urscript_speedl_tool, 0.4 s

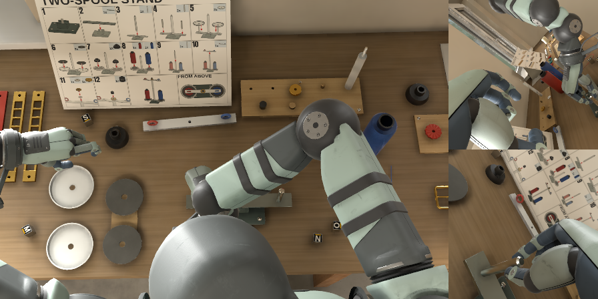R -66 1064 294, 0 100 0, -36 0 93, 1, tips 12 29 104, 14 49 105, 6 38 58, -9 35 52. L -256 861 299, 41 91 10, -88 42 -22, 28, tips 13 -11 90, 13 -67 91, 5 -36 62, -8 -34 55. Base. Camera 1935, -1 94 35, 100 1 0

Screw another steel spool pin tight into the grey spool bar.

speedl(in_tool([0.000, 0.000, 0.000, 0.00, 0.00, 0.00]), a=5) # right
rq_move(238) # right
set_thumb([-0.021, -0.002, 0.000]) # right
set_index([0.017, 0.002, 0.000]) # right
set_middle([0.000, 0.000, 0.000]) # right
set_ring([0.000, 0.000, 0.000]) # right
speedl(in_tool([0.000, 0.000, 0.000, 0.00, 0.00, 0.00]), a=5) # left
rq_move(168) # left
set_thumb([0.000, 0.000, 0.000]) # left
set_index([0.000, 0.000, 0.000]) # left
set_middle([0.000, 0.000, 0.000]) # left
set_ring([0.000, 0.000, 0.000]) # left
set_base([0.000, 0.000, 0.000])
